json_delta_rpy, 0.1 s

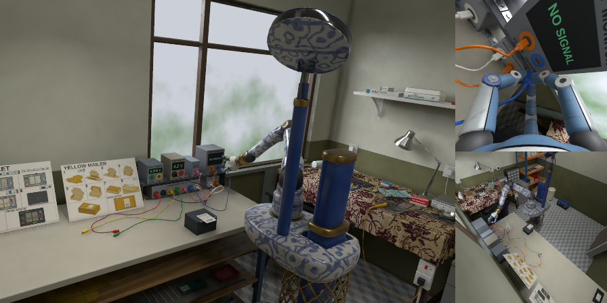R 724 -139 157, 84 5 -53, 31 -86 40, 12, tips 0 -17 146, 6 4 142, -16 9 146. Base. Camera -876 1141 818, 75 -61 -26, -61 -79 9

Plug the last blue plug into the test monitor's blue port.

{"arm": {"position": {"x": 3.2, "y": 2.3, "z": -4.4}, "grip": 0.00}}
